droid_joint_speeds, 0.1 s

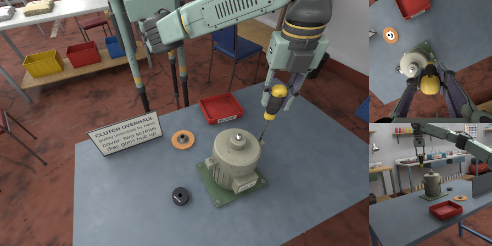R joints 11 114 -79 48 -79 114 -112, 820 167 331, 0 0 -100, 43 90 0, 31. Torso joints 617. Base. Camera 1074 -124 628, -66 16 -74, 32 95 -8

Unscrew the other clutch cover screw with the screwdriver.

[-0.08, 0.04, -0.14, -0.15, 0.08, 0.02, 1.97, 0.82, 0.000, 0.000, 0.000, 0.00]
